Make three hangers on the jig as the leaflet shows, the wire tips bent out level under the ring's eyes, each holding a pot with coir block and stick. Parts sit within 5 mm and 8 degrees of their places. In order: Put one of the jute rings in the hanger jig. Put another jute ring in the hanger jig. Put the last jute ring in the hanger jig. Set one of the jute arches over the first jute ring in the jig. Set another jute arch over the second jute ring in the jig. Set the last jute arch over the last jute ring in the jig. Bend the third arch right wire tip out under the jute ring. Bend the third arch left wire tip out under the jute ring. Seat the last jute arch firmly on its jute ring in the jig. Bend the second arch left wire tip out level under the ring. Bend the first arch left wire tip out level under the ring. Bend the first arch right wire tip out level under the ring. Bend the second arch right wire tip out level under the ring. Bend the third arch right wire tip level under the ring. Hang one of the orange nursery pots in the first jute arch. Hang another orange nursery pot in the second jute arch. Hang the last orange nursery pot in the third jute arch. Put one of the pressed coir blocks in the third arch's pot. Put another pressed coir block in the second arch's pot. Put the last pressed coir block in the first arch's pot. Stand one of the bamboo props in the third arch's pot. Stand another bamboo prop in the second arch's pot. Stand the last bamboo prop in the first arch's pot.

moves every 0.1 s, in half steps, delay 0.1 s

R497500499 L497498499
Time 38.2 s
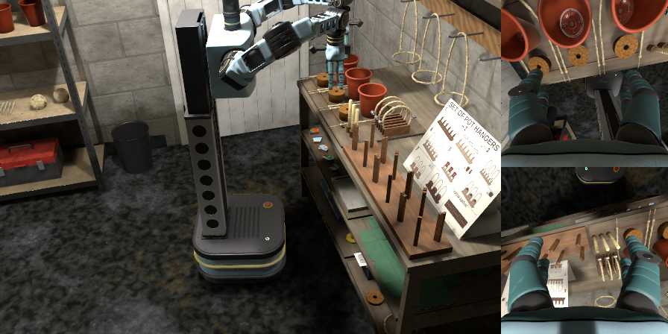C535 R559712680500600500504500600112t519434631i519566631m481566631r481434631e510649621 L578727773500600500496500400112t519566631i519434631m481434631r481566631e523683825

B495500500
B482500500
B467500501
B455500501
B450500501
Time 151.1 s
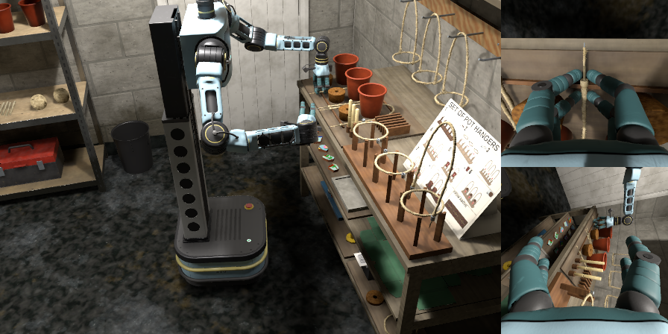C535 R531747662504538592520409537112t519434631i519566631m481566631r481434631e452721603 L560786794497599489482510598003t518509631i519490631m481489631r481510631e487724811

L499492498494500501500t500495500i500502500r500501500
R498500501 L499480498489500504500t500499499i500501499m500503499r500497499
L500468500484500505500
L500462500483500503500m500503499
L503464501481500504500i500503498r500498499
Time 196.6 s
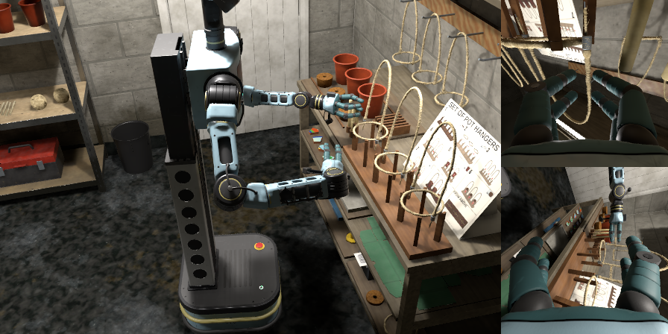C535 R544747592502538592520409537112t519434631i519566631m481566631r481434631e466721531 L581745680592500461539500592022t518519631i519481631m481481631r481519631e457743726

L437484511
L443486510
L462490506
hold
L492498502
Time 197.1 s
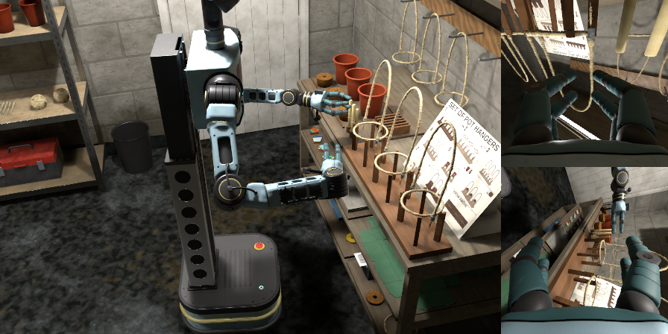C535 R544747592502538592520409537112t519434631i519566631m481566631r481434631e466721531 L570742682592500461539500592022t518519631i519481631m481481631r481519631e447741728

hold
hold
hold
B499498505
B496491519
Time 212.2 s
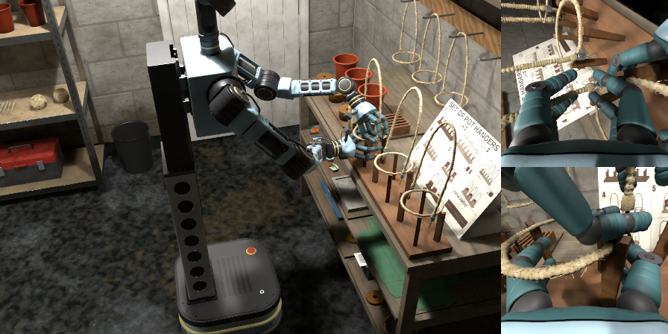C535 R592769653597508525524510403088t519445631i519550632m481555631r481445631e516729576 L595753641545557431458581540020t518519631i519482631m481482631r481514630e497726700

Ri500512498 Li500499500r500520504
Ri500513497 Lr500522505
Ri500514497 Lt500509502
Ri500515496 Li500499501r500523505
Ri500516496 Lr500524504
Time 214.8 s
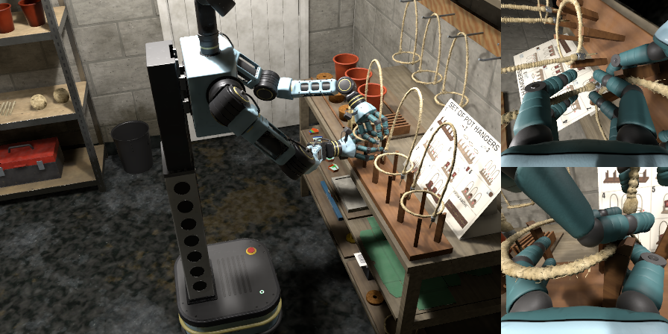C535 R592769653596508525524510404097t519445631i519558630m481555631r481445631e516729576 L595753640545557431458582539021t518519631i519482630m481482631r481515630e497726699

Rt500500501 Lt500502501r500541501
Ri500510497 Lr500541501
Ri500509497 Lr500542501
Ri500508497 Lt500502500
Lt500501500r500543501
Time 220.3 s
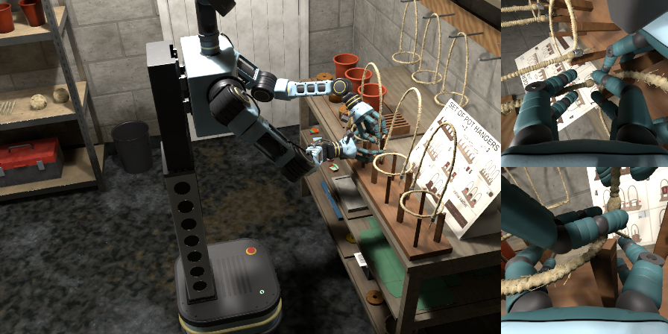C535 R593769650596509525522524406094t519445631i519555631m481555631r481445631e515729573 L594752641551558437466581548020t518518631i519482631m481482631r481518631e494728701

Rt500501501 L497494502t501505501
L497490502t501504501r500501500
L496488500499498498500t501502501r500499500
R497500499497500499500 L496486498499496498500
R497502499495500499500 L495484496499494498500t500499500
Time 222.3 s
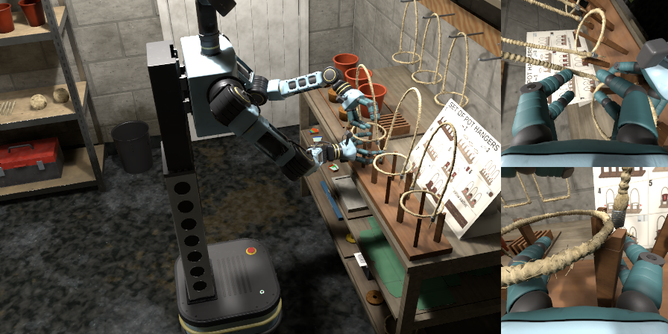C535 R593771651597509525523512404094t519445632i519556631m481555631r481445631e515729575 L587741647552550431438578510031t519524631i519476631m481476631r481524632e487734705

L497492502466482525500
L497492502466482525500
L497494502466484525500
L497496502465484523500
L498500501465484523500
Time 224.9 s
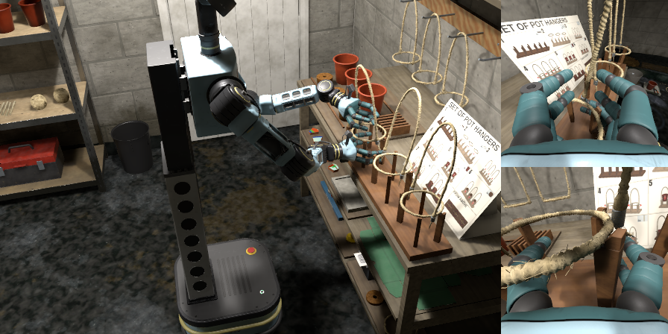C535 R593771651597509525523512404094t519445632i519556631m481555631r481445631e515729575 L588741647562519424423500437031t519524631i519476631m481476631r481524632e477741692

Le511488589
Le514480591
Le513480574
L497502502
hold
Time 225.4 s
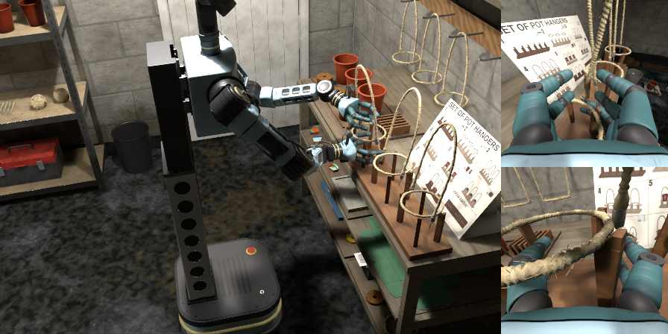C535 R593771651597509525523512404094t519445632i519556631m481555631r481445631e515729575 L588741647562519424423500437031t519524631i519476631m481476631r481524632e479738708

hold
hold
hold
R492498498500498500500 L503502489t500498500i500503500m500504500r500495499
R485498497 L507508480500498500500t500492497i500513496m500513496r500486495
R479498496 L511512471t500496499i500506498m500506498r500493498
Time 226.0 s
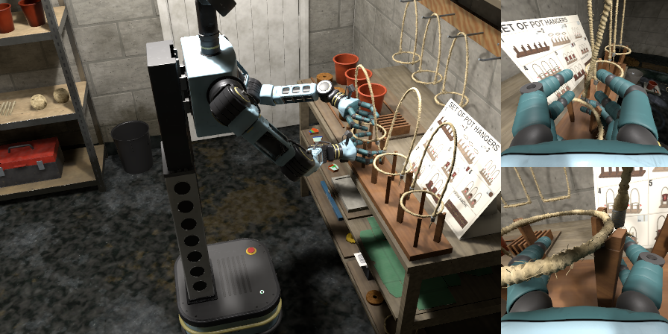C535 R592771651596509525524512404094t519445632i519556631m481555631r481445631e515729574 L588742647562519424423500437029t519523631i519478631m481478631r481522631e480738708

R477498497502498499500 L511514471t500492498i500512496m500512496r500487496
R483498498 L511516475500498500500t500501501i500499501m500500501r500501501
L512518481t500498500i500504500m500504500r500496500
L510518485t500504502i500493503m500492503r500508503
L509520488t500502501i500495502m500494502
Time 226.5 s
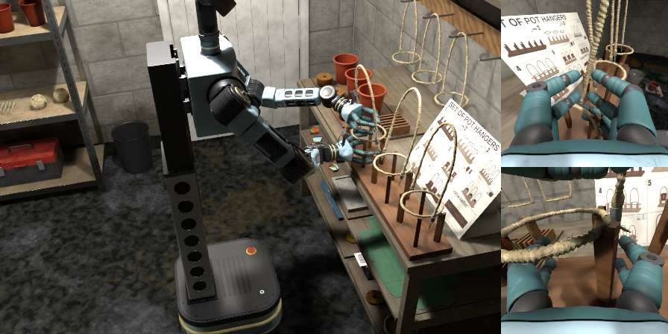C535 R589771650596509526525513404094t519445632i519556631m481555631r481445631e515730572 L590745642563519425423500436015t519517630i519486629m481487629r481513629e482737704

L507518491t500502501i500495502r500506502
L504516495
L502512499
hold
hold
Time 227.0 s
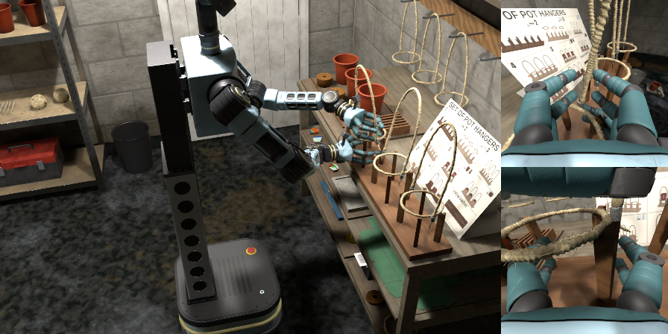C535 R589771650596508526525513404094t519445632i519556631m481555631r481445631e515730572 L592749640563519425423500436022t519519631i519481631m481481631r481519631e483737701

Lt500495500i500505500m500505500r500495500
hold
Lt500495500i500505500r500495500
Lt500495500i500505500m500505500r500495500
Lt500495500i500505500m500505500r500495500
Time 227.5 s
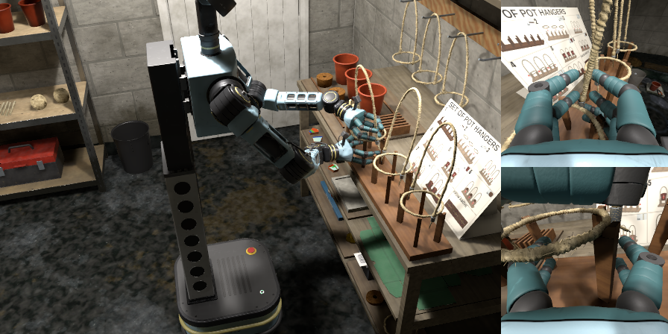C535 R589771650596508526525513404094t519445632i519556631m481555631r481445631e515730572 L592749640563519425424500436011t519514631i519486631m481486631r481514631e483737701

Lt500495500i500505500m500505500r500495500
Lt500501500i500505500m500499500r500495500
Li500505500r500500499
Lt500498499i500501499m500503499r500498499
Lt500487495i500515492m500519492r500483492
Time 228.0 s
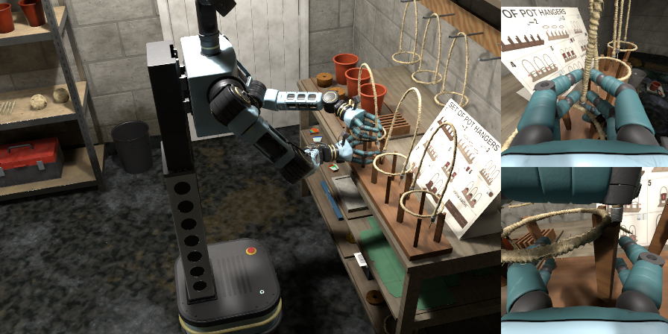C535 R589771650596508526525513404094t519445632i519556631m481555631r481445631e515730572 L592749640563519425424500436003t519512631i519493631m481486632r481510632e483737701

Lt500478489i500528481m500533481r500469481
Lt500475485i500535473m500539472r500462471
L498498501i500532474m500538472
R502498503 L499500503i500530475
R508496505503500501500 L500500504t500480487i500530476
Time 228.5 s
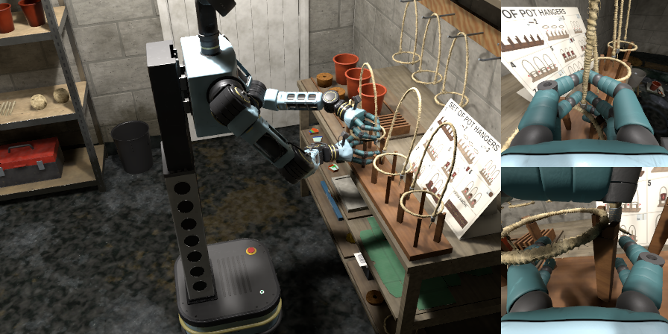C535 R589771650596508526525513404094t519445632i519556631m481555631r481445631e515730572 L592749640563520425424500436000t519504628i519498628m481491630r481507630e483737702

R510496506505500501500 L500500507i500529477
R511494507508500502500 Lt500482489i500527479r500464472
L499500505
hold
L498500504
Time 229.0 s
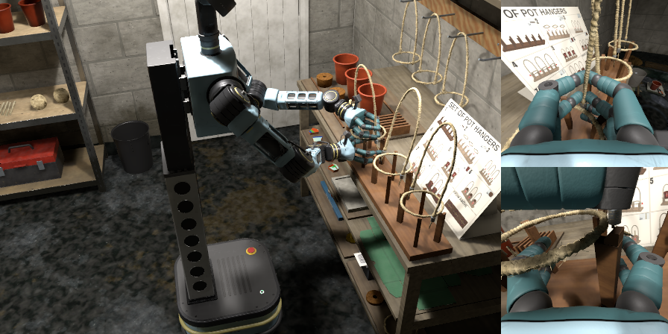C535 R591771651596508526525516404094t519445632i519556631m481555631r481445631e515730574 L593749641563520425424500436000t519503628i519500627m481492630r481507630e484737702

hold
hold
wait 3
R499500503 Li500526480m500537472r500463471
hold
hold
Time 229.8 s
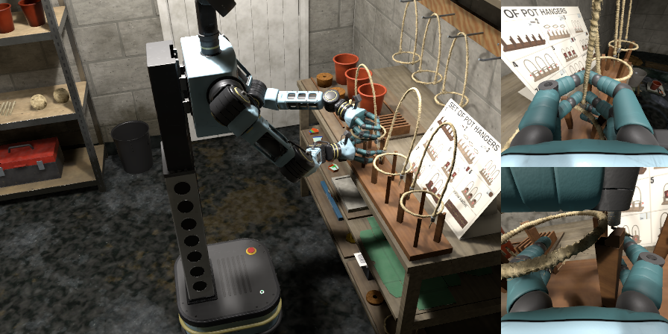C535 R591771651596508526525517405094t519445632i519556631m481555631r481445631e515730574 L593749641563520425424500435000t519503628i519500627m481492630r481507630e484737702

R498498501
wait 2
R498496501 L497500499
R499494503497500499500 L497502499
R502494499494500497500 Li500525481
R501494495489500497500 L497504499
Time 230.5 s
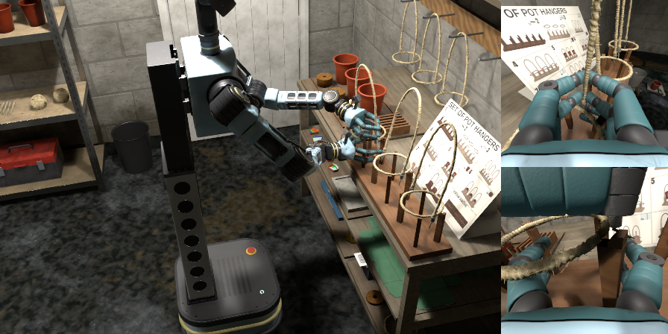C535 R592770652596508526525515404094t519445632i519556631m481555631r481445631e515729574 L593749641563520425424500435000t519503628i519500627m481492630r481507630e484737702

R499494491486498496500i500499500
R501492490484498496500 L497506499
R501490490483498494500 L497508499
R501490490483498494500i500502499
R500490493483498494500 L496510500
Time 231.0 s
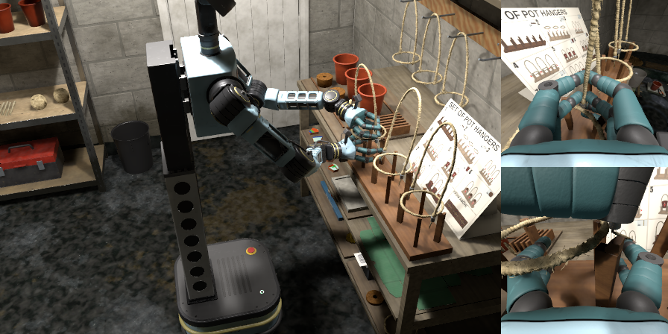C535 R592769650596509527526507404091t519445632i519553632m481555631r481445631e516729572 L593748641563519425424501435000t519503628i519500627m481492630r481507630e484736702

R500490496483498494500i500503499 L496510500
R499492498486500496500 Li500524482r500463470
Ri500503500
R500494500
hold
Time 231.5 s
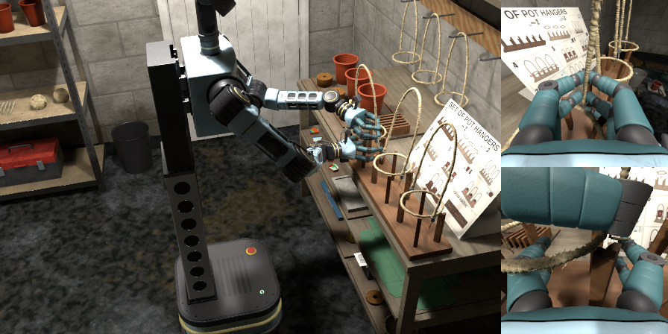C535 R592769649596509526527499404093t519445632i519555631m481555631r481445631e516728571 L593749641563519425424501435000t519503628i519500627m481492630r481507630e484737702

hold
hold
hold
R500496500495498499500i500502499
R499496498492498498500
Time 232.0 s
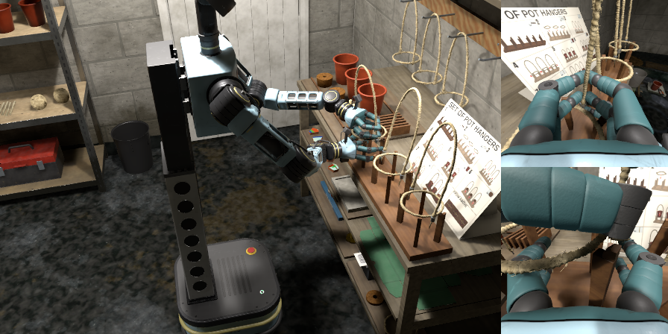C535 R592768649596508526526499404093t519445632i519555631m481555631r481445631e516728571 L593749641564519425424501435000t519503628i519500627m481491630r481507629e484736702

hold
hold
R498498501499500498500 L495508499t499483490i500524483m500537471r500463469
R499498503503502501500 L495506499
R499500503506502503500 L495502499
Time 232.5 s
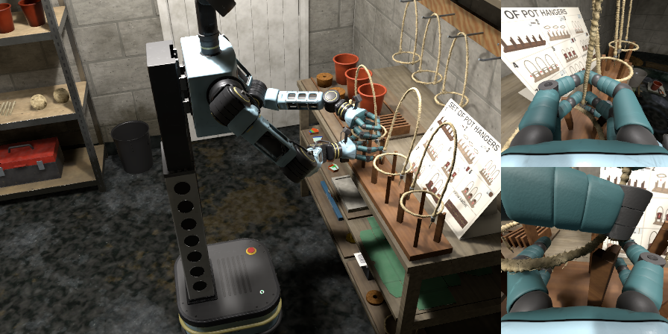C535 R592768649596508527527497404094t519445632i519555631m481555631r481445631e517728571 L593749641564520425424501435000t519503628i519500627m481491630r481506629e484736702

R499502503509500504500i500501500 L496500498
R498506501511500503500
R498508501509500504500 L497498495
R498510501508500502500 L499498494
R497510502508500502500i500499501 L499498491i500523484
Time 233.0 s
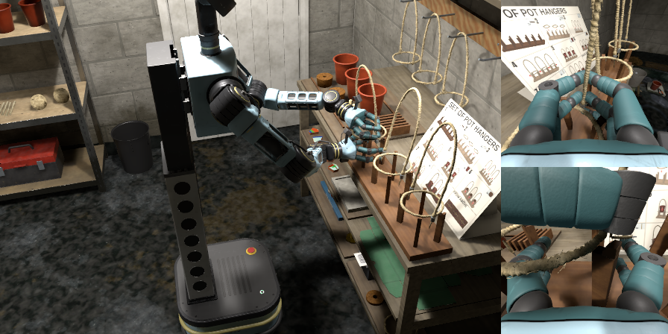C535 R592769650596508526526505404095t519445632i519557631m481555631r481445631e516729572 L593749640563520425424500435000t518503628i519500628m481492630r481506629e484737701

R497510502508500502500 L499500494
Ri500499500 L499502494
R498504501504502502500i500499500 L498504497
hold
L497502499
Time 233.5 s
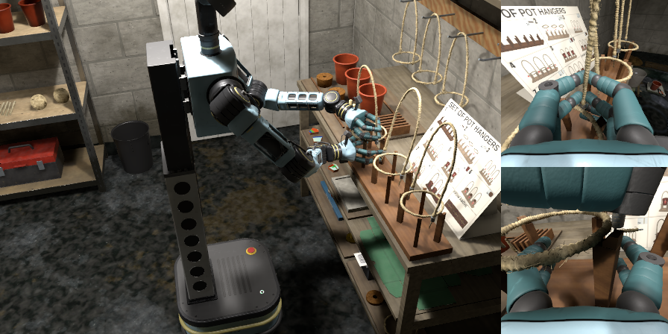C535 R592771650596509526525509404094t519445632i519555631m481555631r481445631e515729573 L593749640563520425424501436000t518503628i519500628m481492629r481506629e484736701

Lm500538470
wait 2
R481500495 Lt500492496i500513493m500521488r500478487
R463500492 Lt500501500i500501500m500499500r500499500
R444502487e492504475 Lt500502500i500498500m500498500r500502500
R434502486t500505500i500494500m500495500r500506500 Lt500503500i500497500m500497500r500503500
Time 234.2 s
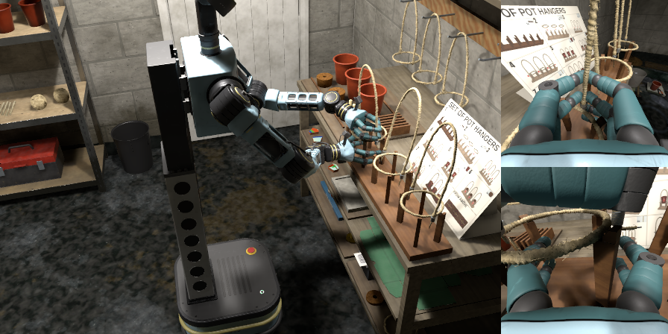C535 R590771650596509526525509404094t519445632i519555631m481555631r481445631e515730572 L593749640563520425424500436000t518505629i519499629m481490630r481508630e484737701

R429502482499500498500t500511500i500488500m500489500r500512500 Lt500510500i500486500m500490500r500510500
R430504476496500498500t500511500i500488500m500489500r500512500 Lt500517502i500479501m500485501r500516501
R440504468491498496500t500510500i500489500m500489500r500512500 Lt500514502i500483502r500512501
R453506460485498495500t500511500i500489500m500489500r500512500 Lm500495500r500506500
R464508454482498492500t500506500i500494500m500494500r500501500 Lm500500501
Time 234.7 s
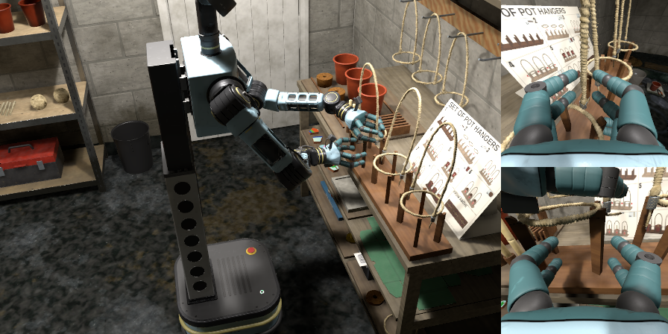C535 R576772646596509526526507404070t519457632i519543631m481544631r481457631e512731565 L593750639563519425423500436024t518521630i519481630m481477631r481521631e484737700

R469508451480498493500t500507499i500488499m500488499r500512499 L497498502
R473508453480498493500t500504500i500496500m500496500r500504500 L487490513m500501500
R475506457483498494500t500505499i500493499m500493499r500507499 L475482524t500501501i500499500m500499500r500501501
R481504472488498495500t500501500i500501500m500499500r500500501 L463476531m500499500
Ri500501500r500499500 L453476530t500501500i500499500
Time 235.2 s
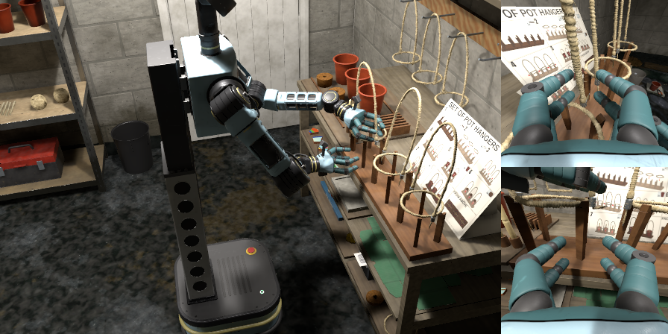C535 R570774636596509527527493404049t519467631i519532631m481533631r481468631e510730556 L591748641563519425424500435030t518523631i519477631m481477631r481523631e482737702

Rm500501500 L438474520
Rt500499500 L426476509
L427476501
R499498498 L434480499
L455486499
